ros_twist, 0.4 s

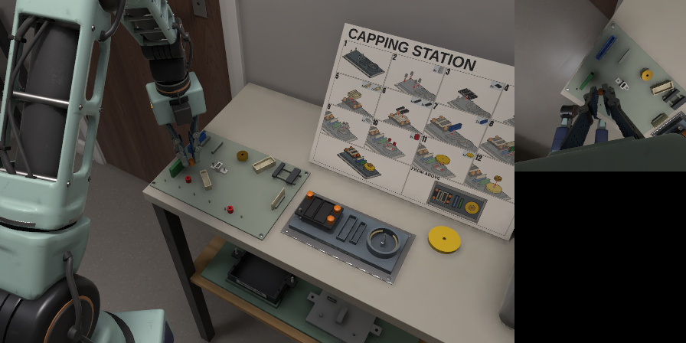R 506 -100 60, 0 1 -100, 31 -95 -1, 12. Base. Camera -205 -255 775, 67 1 -74, -5 -100 -6

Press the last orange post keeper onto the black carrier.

twist: {linear: {x: -0.102, y: -0.151, z: 0.051}, angular: {x: -0.01, y: 0.01, z: -0.04}}
gripper: {position: 0.008}
cmd_vel: {linear: {x: 0.000, y: 0.000}, angular: {z: 0.000}}
